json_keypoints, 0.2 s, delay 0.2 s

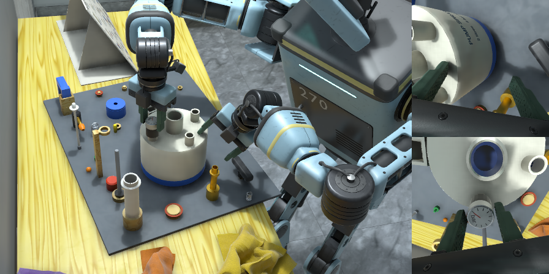R 473 -276 1020, 0 -1 -100, -23 97 -1, 42. L 347 -168 950, 17 -50 -85, -26 81 -53, 90. Base. Camera 1127 541 1911, -54 -52 -67, -73 68 6
{"right": {"points": [472.8, -275.1, 1140.3, 480.0, -306.2, 1020.6, 465.8, -246.3, 1020.0]}, "left": {"points": [327.2, -107.3, 1051.7, 332.9, -123.2, 920.8, 361.8, -211.9, 979.0]}, "base": [0.0, 0.0, 0.000]}

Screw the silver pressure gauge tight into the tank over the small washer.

{"right": {"points": [473.2, -274.9, 1139.4, 493.4, -299.2, 1019.6, 452.5, -253.2, 1019.2]}, "left": {"points": [327.2, -107.6, 1051.2, 332.8, -123.1, 920.2, 361.7, -212.0, 978.2]}, "base": [-0.1, -0.1, 0.000]}
